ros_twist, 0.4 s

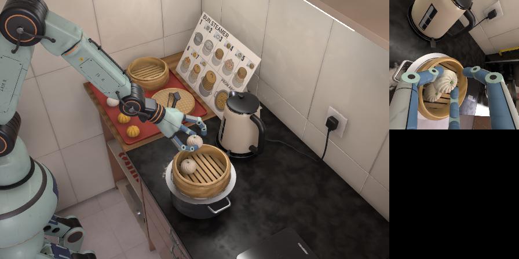R 509 -238 229, 67 -33 -67, -7 -92 39, 45, tips 0 -32 147, 23 14 145, -27 17 147. Base. Camera 38 -1018 1159, 36 61 -70, 86 -51 0

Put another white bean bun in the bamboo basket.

twist: {linear: {x: 0.053, y: -0.178, z: -0.019}, angular: {x: 0.01, y: -0.04, z: -0.24}}
gripper: {position: 0.027}
thumb: {thumb_x: 0.000, thumb_y: 0.003, thumb_z: -0.001}
index: {index_x: -0.008, index_y: -0.005, index_z: 0.000}
middle: {middle_x: 0.009, middle_y: -0.005, middle_z: -0.002}
cmd_vel: {linear: {x: 0.000, y: 0.000}, angular: {z: 0.000}}
